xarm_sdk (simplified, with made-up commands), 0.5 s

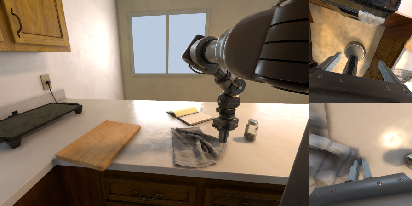R -34 -730 13, 0 0 -100, -94 -35 0, 12. L 455 -45 405, 0 0 -100, 0 -100 0, 110. Camera 249 -50 432, 9 -95 -31, -100 -8 -2
right.set_servo_cartesian([-34.3, -730.0, 13.3, -180.0, 0.1, -69.7])
right.set_gripper_position(91)
left.set_servo_cartesian([454.7, -44.8, 405.0, -180.0, 0.0, 0.0])
left.set_gripper_position(850)

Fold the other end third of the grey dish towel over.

right.set_servo_cartesian([-22.5, -725.7, 13.0, -180.1, 0.2, -69.8])
right.set_gripper_position(45)
left.set_servo_cartesian([455.0, -45.3, 404.8, -180.0, 0.0, 0.0])
